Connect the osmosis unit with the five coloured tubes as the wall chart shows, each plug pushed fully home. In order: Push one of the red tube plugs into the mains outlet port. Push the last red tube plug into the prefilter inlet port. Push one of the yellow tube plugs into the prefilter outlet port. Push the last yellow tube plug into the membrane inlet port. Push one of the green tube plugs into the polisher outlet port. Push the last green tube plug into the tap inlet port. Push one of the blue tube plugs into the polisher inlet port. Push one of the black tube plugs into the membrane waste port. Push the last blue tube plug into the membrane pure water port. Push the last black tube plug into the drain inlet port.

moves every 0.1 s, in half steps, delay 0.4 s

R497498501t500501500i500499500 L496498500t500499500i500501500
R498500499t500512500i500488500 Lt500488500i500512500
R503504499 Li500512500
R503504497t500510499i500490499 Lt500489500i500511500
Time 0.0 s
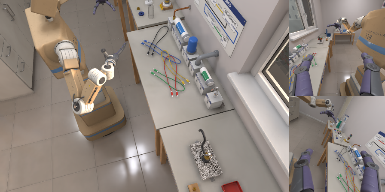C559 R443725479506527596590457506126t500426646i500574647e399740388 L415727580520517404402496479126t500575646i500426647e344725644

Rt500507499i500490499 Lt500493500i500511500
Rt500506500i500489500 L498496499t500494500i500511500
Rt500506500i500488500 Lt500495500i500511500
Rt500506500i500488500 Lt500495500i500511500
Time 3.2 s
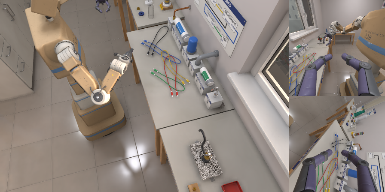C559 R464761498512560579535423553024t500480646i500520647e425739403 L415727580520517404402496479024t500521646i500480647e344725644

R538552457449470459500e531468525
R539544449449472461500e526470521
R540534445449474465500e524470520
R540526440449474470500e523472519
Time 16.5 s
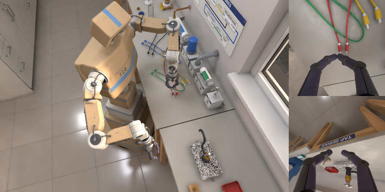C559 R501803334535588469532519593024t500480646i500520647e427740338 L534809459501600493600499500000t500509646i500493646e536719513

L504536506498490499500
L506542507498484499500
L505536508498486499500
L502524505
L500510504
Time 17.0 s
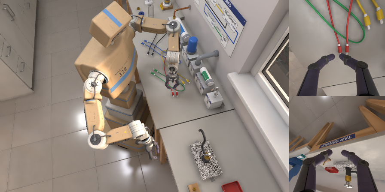C559 R501803334535588469532519593024t500480646i500520647e427740338 L534812459501600493600499503019t500519646i500483647e536723513

hold
hold
L501510498500502500500
L501522496500504500500
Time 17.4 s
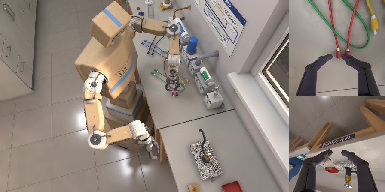C559 R501803334535588469532519593024t500480646i500520647e427740338 L536820460502600492599499511023t500520646i500480647e536727514

L499528497
L500528500500502500500
L499522502
L497516501
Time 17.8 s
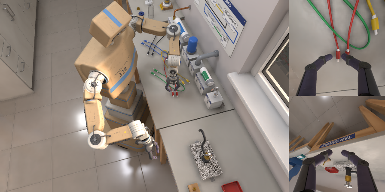C559 R501803334535588469532519593024t500480646i500520647e427740338 L536821459502600492600499510023t500520646i500480647e536729513

L499508502
L499506504t500495500i500504500
hold
hold
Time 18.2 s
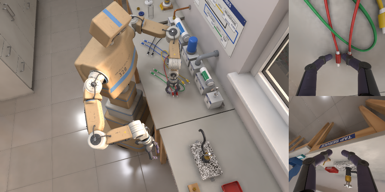C559 R501803334535588469532519593024t500480646i500520647e427740338 L536827459501600493600499508023t500520646i500480647e535732511

L497506503t500495500i500504501
Lt500495500i500504501
Lt500495500i500504500
Lt500499500i500505500
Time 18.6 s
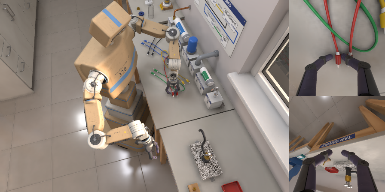C559 R501803334535588469532519593024t500480646i500520647e428740338 L537827459502600492600499508018t500518646i500483646e535732511

L497508503500500500500t500487494i500519492
Lt500474485i500536478
Lt500464476i500546463
Lt500466478i500545465
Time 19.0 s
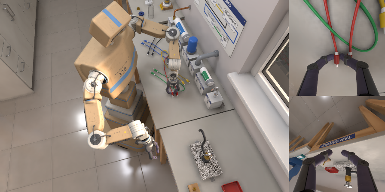C559 R501803334535588469532519593024t500480646i500520647e428740338 L536827458502600492600499508012t500514646i500485647e535732511

hold
hold
L496488505
L496470505
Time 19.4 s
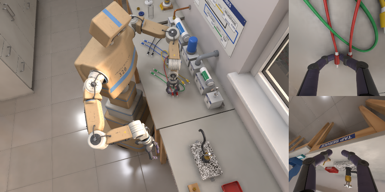C559 R501803334535588469532519593024t500480646i500520647e428740338 L537828458502600493600498508007t500512645i500488645e535732511

L499444504
L497428501
L499428504
L499434504
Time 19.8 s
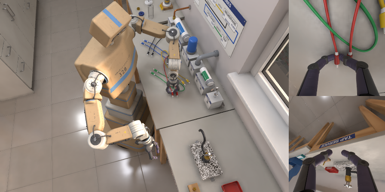C559 R501803334535588469532519593024t500480646i500520647e427740338 L536825459502600493600498508007t500512645i500488645e535731512

L499452502
L499470502
L499484504
L499492504
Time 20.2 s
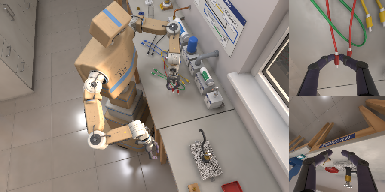C559 R501803334535588469532519593024t500480646i500520647e427740338 L536811459502600492600498508007t500512645i500488645e536722514

hold
hold
hold
B497505508
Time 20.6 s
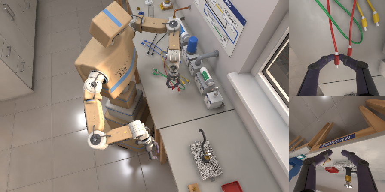C559 R501803334535588469532519593024t500480646i500520647e427740338 L536807459502600492600499508007t500512645i500488645e536720514

B492515525
B486525542
B481532552
B481533553
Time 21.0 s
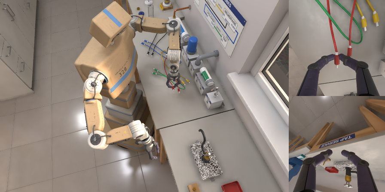C559 R502804335536588470532519593024t500480646i500520647e428740338 L536807460502600493600499509007t500512645i500488645e536719516

B485527545
L497498492 B490517530
hold
hold
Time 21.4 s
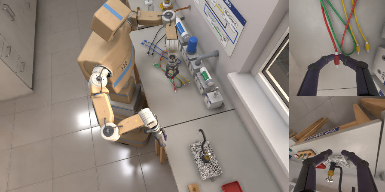C559 R519802361540588474518520596024t500480646i500520647e446740353 L535807490503600492597499523007t500512645i500488645e527719545

hold
hold
hold
hold
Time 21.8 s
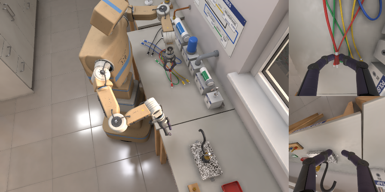C559 R524803369541588477513519597024t500480646i500520647e451740359 L533807499503600493596499528007t500512645i500488645e522720553

hold
hold
hold
hold
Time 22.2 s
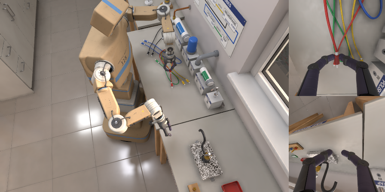C559 R524803370541588477513519597024t500480646i500520647e451740358 L533807499503600493596499528007t500512645i500488645e522720553

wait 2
L497498520e501492513
L494498538500498500500e503486531
L492498561501490498500e502486550
L489500584503482497500
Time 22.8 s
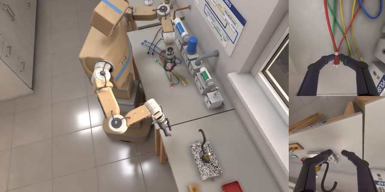C559 R524803369541588477513519597024t500480646i500520647e451740358 L533807499503600493596499528007t500512645i500488645e522720553

L488500605503472497500
L487500619506464496500e489486590
L484502631507458494500e481482589
L482500630506458496500e473486593
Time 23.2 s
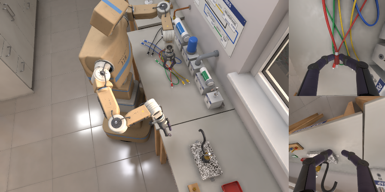C559 R524803369541588477513519597024t500480646i500520647e451740358 L533807509505600494594497533007t500512645i500488645e522717564

L484502631506458496500
L483502633506458496500
L485500635508458497500
L486502632507458498500
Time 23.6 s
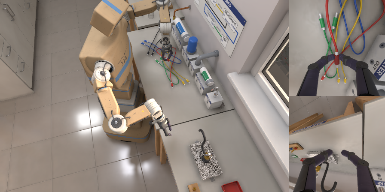C559 R524803369541588477513519597024t500480646i500520647e451740358 L530808534510600499582492557007t500512645i500488645e519714585

L485502634507458498500
L486502632508458497500e432508570
L486502632509458499500
L487500628511458500500
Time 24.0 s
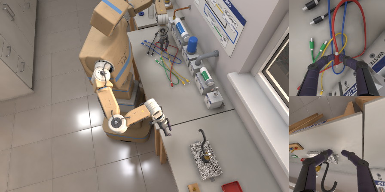C559 R524803369541588477513519597024t500480646i500520647e451740358 L528809563512599506560488579007t500512645i500488645e507716607

L485500629511458500500
L487500630513458501500
L487502630515458501500
L489502631515458501500
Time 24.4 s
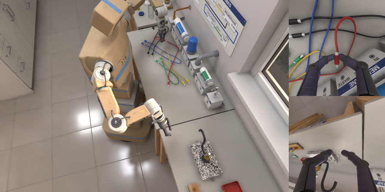C559 R524803370541588477513519597024t500480646i500520647e451740358 L525809592509599514532483593007t500512645i500488645e491719623

L497508619515462501500
L507518604515464501500
L527528570513472499500
L543534538511480498500
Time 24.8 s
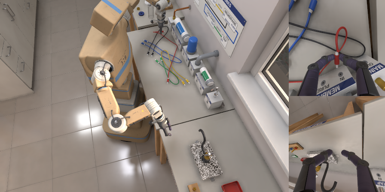C559 R524803370541588477513519597024t500480646i500520647e451740358 L522810621502597524501476597007t500512645i500488645e479723630

L544526515507490498500
L533512508
L520502503
L510498502501500498500
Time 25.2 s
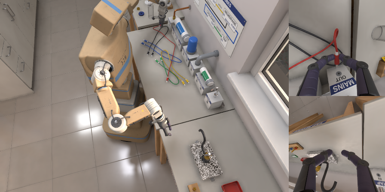C559 R524803370541588477513519597024t500480646i500520647e451740358 L526816640494595532478468592007t500512645i500488645e486724626

hold
hold
hold
hold
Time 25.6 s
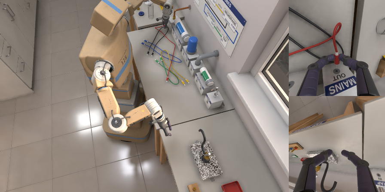C559 R524803370541588477513519597024t500480646i500520647e451740358 L532819642494594533475466591007t500512645i500488645e492725623

hold
hold
hold
L497496497
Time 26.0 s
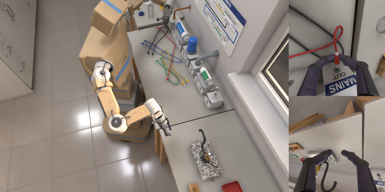C559 R524803370541588477513519597024t500480646i500520647e451740358 L533819642494594533475466591007t500512645i500488645e492725623

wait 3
L504498501501500498500
L512498502501502496500
L514498503
L512498502
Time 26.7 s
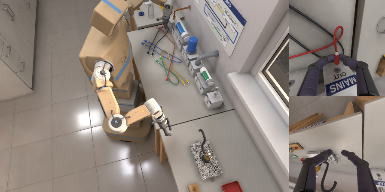C559 R524803370541588477513519597024t500480646i500520647e451740358 L533819642494594533475466591007t500512645i500488645e492725623

L508496501
L506496502
hold
hold
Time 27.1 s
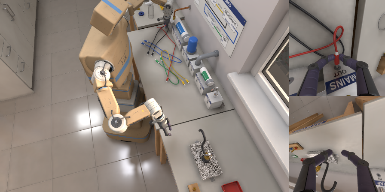C559 R524803370541588477513519597024t500480646i500520647e451740358 L536819642496594534475466591007t500512645i500488645e493725622

hold
L506498500
L513498501501500498500
L517496500
L522496500
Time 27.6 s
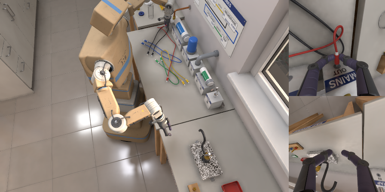C559 R524803370541588477513519597024t500480646i500520647e451740358 L536819643495594534475466591007t500512645i500488645e494725621

L521496502501502498500
L523496500
L523496500
L523496500
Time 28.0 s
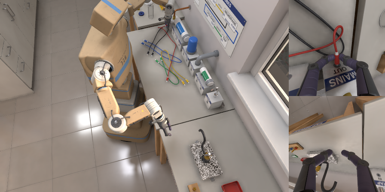C559 R524803370541588477513519597024t500480646i500520647e451740358 L538819643495594534475466591007t500512645i500488645e496726619

L523498500
L523498500
hold
hold
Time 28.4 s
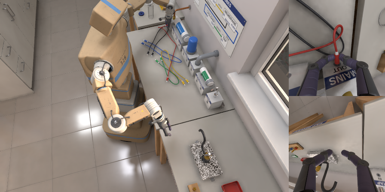C559 R523803369541588477513519597024t500480646i500520647e452740359 L538819643494594534476465591007t500512645i500488645e498726618

L511496498
L505498498
L499498497
L495498496
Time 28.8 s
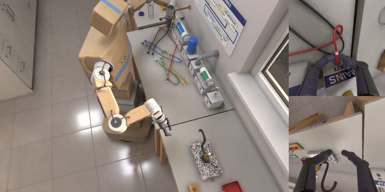C559 R524803370541588477513519597024t500480646i500520647e452740359 L539819643494594535476465591007t500512645i500488645e498726618

L494498498
hold
hold
L495498496
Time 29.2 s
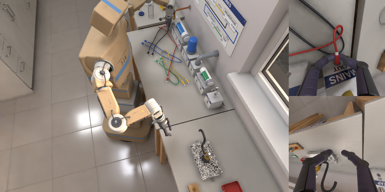C559 R524803370541588477513519597024t500480646i500520647e451740359 L539819643496594535476465591007t500512645i500489645e496726619

hold
L493498497
hold
hold
L494498498t500482491i500526486
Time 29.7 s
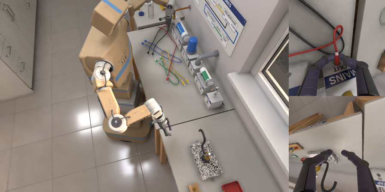C559 R524803370541588477513520597024t500480646i500520647e451740358 L539819643497594535476466591007t500512645i500489645e495726620

L496498499t500501500i500501500
Lt500502500i500498500
L496494499t500503500i500496500
L491484496t500507500i500492500
L484468492t500509501i500490501
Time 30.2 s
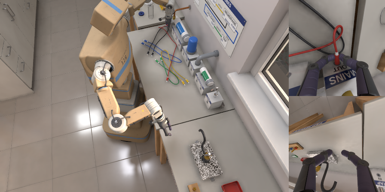C559 R524803370541588477513520597024t500480646i500520647e451740358 L539819643497594534476466591008t500513645i500488645e495726620

L476454474497508501500t500506501i500493501
L471446453494520500500
L476452422491534501500
L484466395489544502500
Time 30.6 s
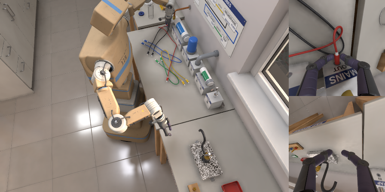C559 R524803370541588477513519597024t500480646i500520647e451740358 L538818643496594534476466591016t500517645i500484645e495725620

L491478379489550502500t500493498i500509497
L495484367489556502500t500497500i500503500e518478487
L498488366489556502500t500491497i500512496e535474477
L496488366490556503500t500501501i500498502e543480471
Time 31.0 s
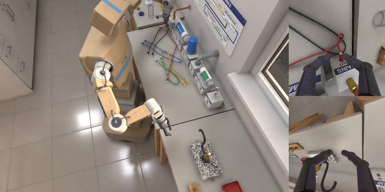C559 R523803370541588477513520597024t500480646i500520647e451740358 L533807630503595530493470595029t500523646i500477646e486722626

L496490366493556502500e554478461
L498492366493556502500t500504502e562466444
L498496371494554504500e566468433
L496500370496554505500t500501500i500499500e568478423
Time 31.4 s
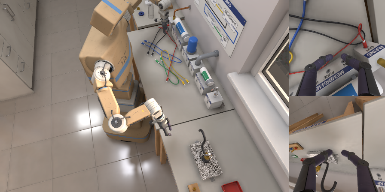C559 R524803370541588477513519597024t500480646i500520647e451740358 L533804602512597520531477592015t500516644i500485644e492718622

L497506368495554507500
L496512370495554507500
L498514371495554507500
L497516373497554507500
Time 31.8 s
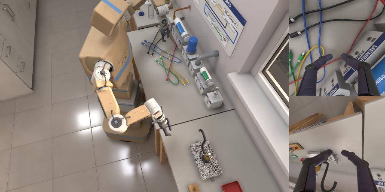C559 R524803370541588477513519597024t500480646i500520647e451740358 L532803578517598512562480576023t500520646i500481647e502712612

L498516371496554509500e540508391
L499516373496554511500e529516396
L500518378494552510500e520524403
L499520384495550509500e513528409
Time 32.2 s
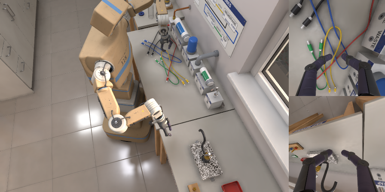C559 R524803369541588477513519597024t500480646i500520647e451740358 L532806545515599503590485540024t500520646i500480647e518712587

L499522397495546509500e507526415
L499526418495538507500e501524425
L500528438494530504500
L498528454495522502500
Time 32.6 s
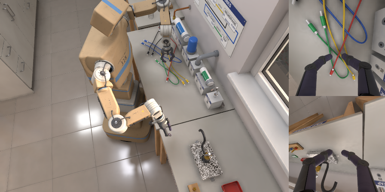C559 R524803369541588477513519597024t500480646i500520647e451741358 L532811517506600497600494502024t500520646i500480647e522716564

L497520473
L499510487498502499500
L500504496
hold
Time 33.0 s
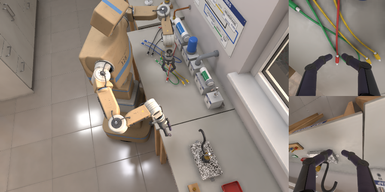C559 R524803369541588477513519597024t500480646i500520647e451740358 L531817500500600493597499475024t500520646i500480647e522722551

hold
hold
hold
hold
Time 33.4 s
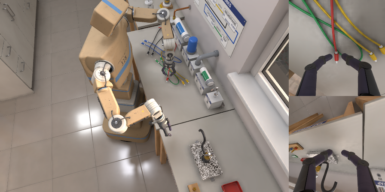C559 R524803369541588477513519597024t500480646i500520647e451740358 L531820497499600492596499473024t500520646i500480647e522723549

L498498506
hold
L499498504
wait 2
L494502493500502500500
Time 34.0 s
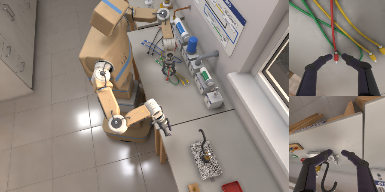C559 R524803369541588477513519597024t500480646i500520647e451740358 L531820497499600492596498473024t500520646i500480647e522723549

L490510486
L490520486
L492524488
L494520493500502500500
L496512499
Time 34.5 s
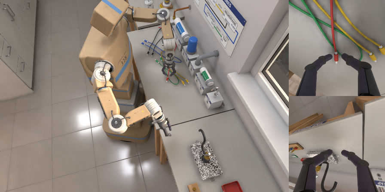C559 R524803369541588477513519597024t500480646i500520647e451740358 L531820496499600492596499472024t500520646i500480647e521724547

L490506505
L480500507
L473496509
L472498511
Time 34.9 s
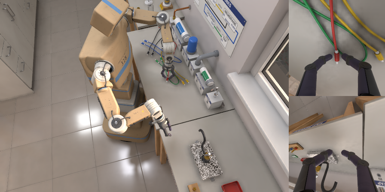C559 R524803369541588477513519597024t500480646i500520647e451740358 L530825493499600493596499471024t500520646i500480647e521727544

L482504508
L492510503
L499510502
L502508501
